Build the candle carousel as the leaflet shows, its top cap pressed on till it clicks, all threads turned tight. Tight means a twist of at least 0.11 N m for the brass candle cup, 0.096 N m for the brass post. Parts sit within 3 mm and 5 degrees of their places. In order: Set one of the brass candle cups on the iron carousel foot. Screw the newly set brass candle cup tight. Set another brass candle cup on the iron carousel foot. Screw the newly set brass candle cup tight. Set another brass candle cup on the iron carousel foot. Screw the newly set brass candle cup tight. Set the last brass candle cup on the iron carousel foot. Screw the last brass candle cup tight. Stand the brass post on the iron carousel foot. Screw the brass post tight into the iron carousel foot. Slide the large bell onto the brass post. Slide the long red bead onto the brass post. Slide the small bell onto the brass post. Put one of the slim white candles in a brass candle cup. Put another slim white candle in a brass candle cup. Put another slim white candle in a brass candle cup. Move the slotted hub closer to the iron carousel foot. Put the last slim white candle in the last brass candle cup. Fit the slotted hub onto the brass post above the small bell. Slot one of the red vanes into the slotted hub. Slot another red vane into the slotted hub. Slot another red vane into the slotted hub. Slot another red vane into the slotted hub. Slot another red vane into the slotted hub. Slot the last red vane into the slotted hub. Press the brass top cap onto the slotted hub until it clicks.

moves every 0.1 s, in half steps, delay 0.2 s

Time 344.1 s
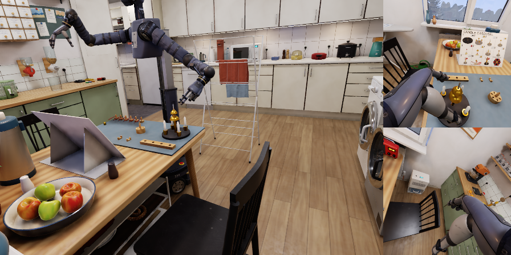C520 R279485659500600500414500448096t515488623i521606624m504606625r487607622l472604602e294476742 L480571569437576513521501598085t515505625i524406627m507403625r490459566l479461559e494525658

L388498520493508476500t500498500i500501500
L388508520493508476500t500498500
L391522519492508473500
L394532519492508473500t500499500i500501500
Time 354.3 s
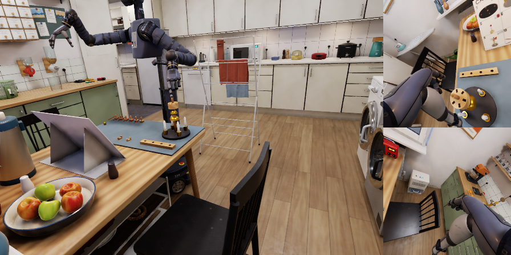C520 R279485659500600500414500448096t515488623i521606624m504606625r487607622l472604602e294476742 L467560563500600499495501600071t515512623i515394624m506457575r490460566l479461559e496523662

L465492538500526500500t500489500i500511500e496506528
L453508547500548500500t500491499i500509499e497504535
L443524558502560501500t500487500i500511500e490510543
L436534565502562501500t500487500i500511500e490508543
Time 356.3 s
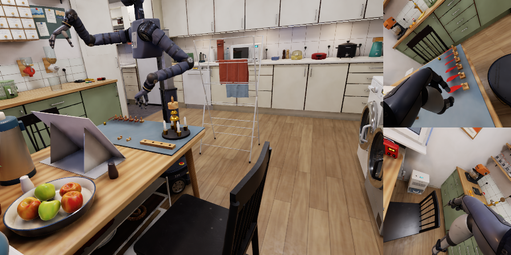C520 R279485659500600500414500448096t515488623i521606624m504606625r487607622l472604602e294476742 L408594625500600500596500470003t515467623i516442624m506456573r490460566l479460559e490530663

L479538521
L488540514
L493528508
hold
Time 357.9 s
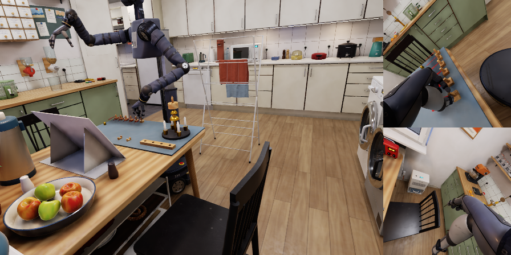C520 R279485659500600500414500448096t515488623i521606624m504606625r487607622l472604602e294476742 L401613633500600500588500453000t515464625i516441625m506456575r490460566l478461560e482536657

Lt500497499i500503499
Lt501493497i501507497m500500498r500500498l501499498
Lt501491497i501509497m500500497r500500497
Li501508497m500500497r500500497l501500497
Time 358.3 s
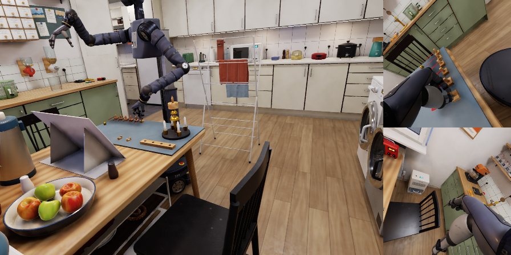C520 R279485659500600500414500448096t515488623i521606624m504606625r487607622l472604602e294476742 L401613633500600500588500453000t515461625i516443626m506456575r490460566l478461560e482536657

L500500500m500500497r500500497l501500497
Lm500500497r500500497
Lm500500497r500500497l500500498
L500498500m500500497r500500497l500500498
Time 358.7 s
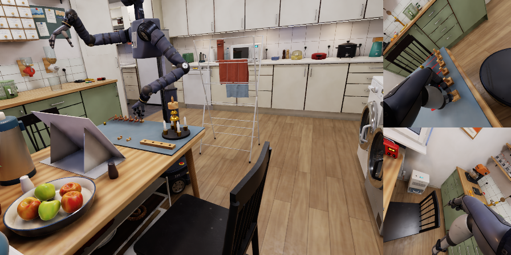C520 R279485659500600500414500448096t515488623i521606624m504606625r487607622l472604602e294476742 L401613633500600500588500453000t515460624i516444625m506456571r490460563l479461557e482536657

L501480498
L502454497m500500497r500499497l500499498
L517434482e526476494
L534426464500498500500m500500497l500499498
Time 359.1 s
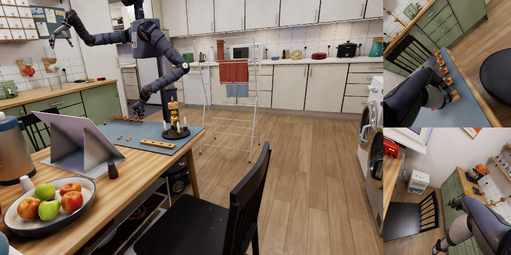C520 R279485659500600500414500448096t515488623i521606624m504606625r487607622l472604602e294476742 L401611632500600500588500453000t515460624i516444625m506456568r490460559l479460554e483535657

L548430447500494500500
L556438437500492500500m500499497r499499499l500499499
L561444431500492500500
L562446429500494500500
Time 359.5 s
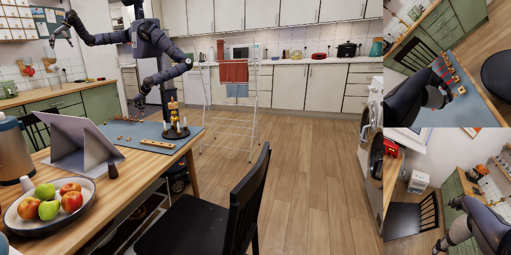C520 R279485659500600500414500448096t515488623i521606624m504606625r487607622l472604602e294476742 L407597625500600500589500455000t515460624i516444625m506456565r490459557l478459552e490528654

L562448429501494498500r500498499
L564448430501494498500
L564448430500494500500
L563450428500494500500e509480484
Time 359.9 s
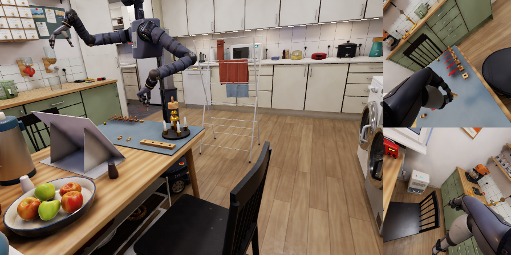C520 R279485659500600500414500448096t515488623i521606624m504606625r487607622l472604602e294476742 L420585610500600500591500459000t515460624i516444625m507455563r490458556l478458551e496520650

L561450427500492500500e497502489
L562448429501492498500e494504485
L563448432501494498500
L561448431501494498500
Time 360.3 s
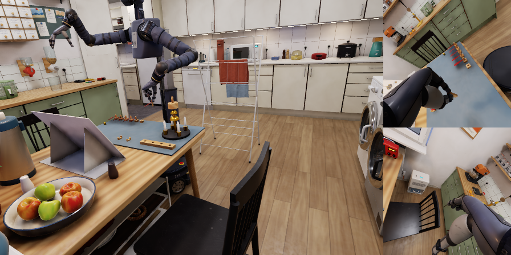C520 R279485659500600500414500448096t515488623i521606624m504606625r487607622l472604602e294476742 L433574595499600500593501464000t515460624i516444625m507455563r490457556l478458551e498516647

L562450429500494500500
L562450429498494499500
L562450429499492497500
L561452431501492498500
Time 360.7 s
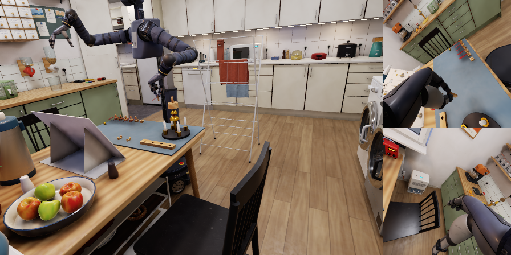C520 R279485659500600500414500448096t515488623i521606624m504606625r487607622l472604602e294476742 L446563580499600500595501468000t515460624i516444625m507455563r490457556l478458551e498513640

L556464435500494500500
L550482443498494499500
L539508455
L528530470e489490474
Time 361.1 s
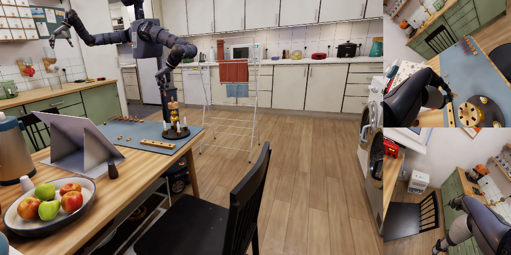C520 R279485659500600500414500448096t515488623i521606624m504606625r487607622l472604602e294476742 L460553563499600500597501474000t515460624i516444625m507455563r490457556l478458551e496506629

L516540484
L506542494
L500530500
hold
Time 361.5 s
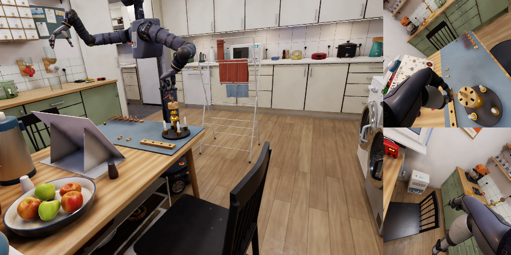C520 R279485659500600500414500448096t515488623i521606624m504606625r487607622l472604602e294476742 L465558558500600500597500475000t515460624i516444625m507455563r490457556l478458551e494505625

hold
hold
L502500501500498500500
L504502500497492501500
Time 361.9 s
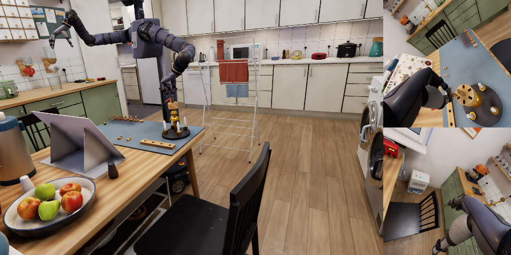C520 R279485659500600500414500448096t515488623i521606624m504606625r487607622l472604602e294476742 L465562558500600500597500475000t515460624i516444625m507455563r490457556l478458551e493506625

L506504501496490500500
L505504503496490500500
L505502503496492500500
L502502501497496501500
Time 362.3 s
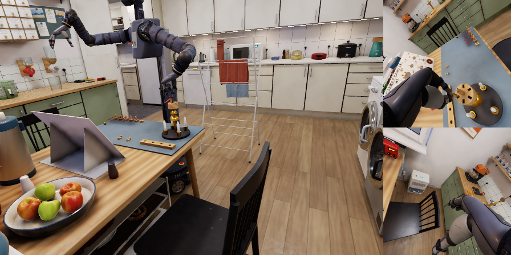C520 R279485659500600500414500448096t515488623i521606624m504606625r487607622l472604602e294476742 L466562558500600498598500479000t515460624i516444625m507455563r490457556l478458551e494507627

hold
L499506502
L500510500
L500512500
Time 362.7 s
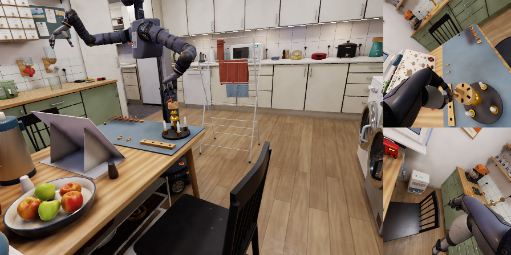C520 R279485659500600500414500448096t515488623i521606624m504606625r487607622l472604602e294476742 L466563558500600496599500483000t515460624i516444625m507455563r490457556l478458551e495508629

L500512500
L499512502
L499512502
L500510500
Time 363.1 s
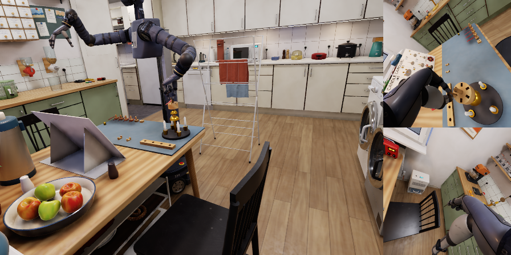C520 R279485659500600500414500448096t515488623i521606624m504606625r487607622l472604602e294476742 L466565558500600496598500483000t515460624i516444625m507455563r490457556l478458551e494509629

hold
hold
hold
L502500501500496500500t500496499i500504499
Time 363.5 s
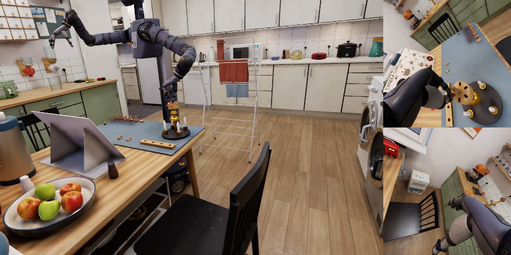C520 R279485659500600500414500448096t515488623i521606624m504606625r487607622l472604602e294476742 L466567558500600496598500483000t515460624i516444625m507455563r490457556l478458551e494510629

L502500501500492500500t500501500i500499500
Lt500502500i500498500
Lt500503500i500497500
Lt500503500i499497500
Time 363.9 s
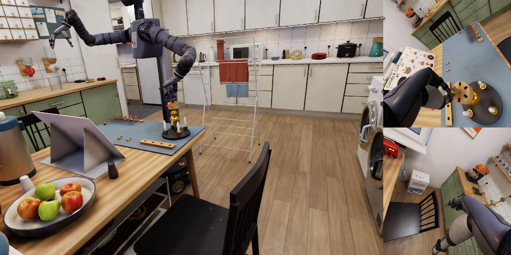C520 R279485659500600500414500448096t515488623i521606624m504606625r487607622l472604602e294476742 L467567558500600496599500486000t515462625i516442625m507455563r490457556l478458551e494510630

L500496500t500504500m500500501r500501501l500500501
L500472500t500504500i500499500m500501505r500502504
L494450506t500504500i500498500m500501504r500501503l501502505
L474446527500504500500m500501507r500501506l500501503
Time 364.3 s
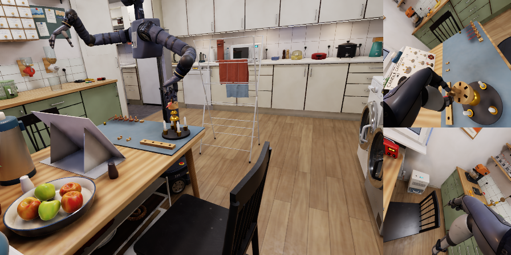C520 R279485659500600500414500448096t515488623i521606624m504606625r487607622l472604602e294476742 L467566558500600497599500486003t515465625i515439625m507455563r490458556l478458552e494510630

L451460551500506500500m500500504r500501505l501503504e509518537
L435490567502508501500m500499504r500500504l501502503e502534547
L430520573502510501500m500500502r500500502l501501503
L427540574503510499500m500500502r500500502
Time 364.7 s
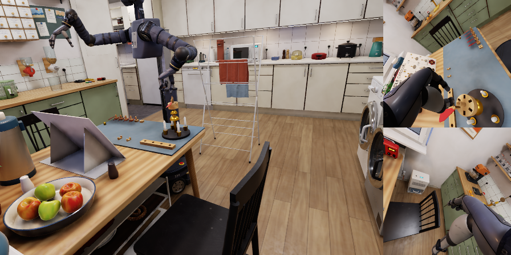C520 R279485659500600500414500448096t515488623i521606624m504606625r487607622l472604602e294476742 L460557565500600496599500483007t515468625i516438625m507456570r490460563l478461556e497510634

L428544572502510501500m500500502
L429544570502510501500l500499501
L430542573502510501500m499500502r500500501
L429542575502508501500l500500501
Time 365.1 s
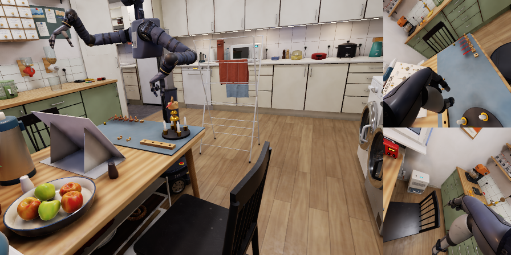C520 R279485659500600500414500448096t515488623i521606624m504606625r487607622l472604602e294476742 L445565581500600497597499476007t515468625i516438625m507456573r490459565l479461559e496517644

L430542573502508501500
L428542572502510501500
L428542572502510501500
L431544571500510500500
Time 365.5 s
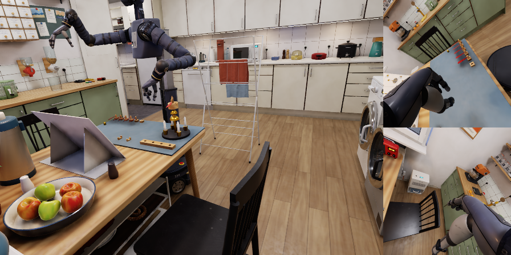C520 R279485659500600500414500448096t515488623i521606624m504606625r487607622l472604602e294476742 L430574597500600498595499469007t515468625i516438625m506456574r490459566l479461560e494523651

L431544571500510500500
L428542572501508503500
L428542572501508503500e481522510
L430542573502510501500e477522504
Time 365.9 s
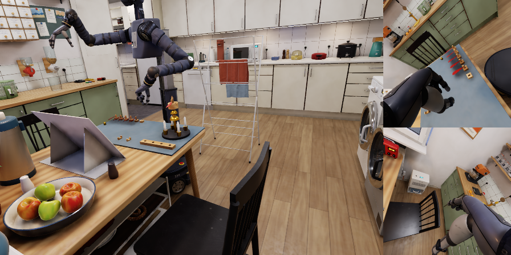C520 R279485659500600500414500448096t515488623i521606624m504606625r487607622l472604602e294476742 L415583612500600499593499462007t515468625i516438625m506456574r490459566l479461560e491528656

L431544571502510501500
L434544566502510501500
L442544559500510500500
L455542548500506500500
